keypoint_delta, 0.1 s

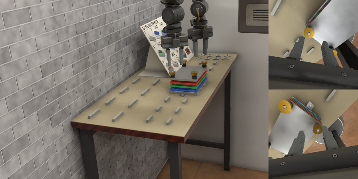R 277 426 1579, 0 100 0, 90 0 44, 42. L 144 425 1452, 0 100 0, 100 0 8, 42. Base. Camera 569, -3 35 94, 100 9 0

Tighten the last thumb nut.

R490500505515500481485500519 L510500495495500523507500478
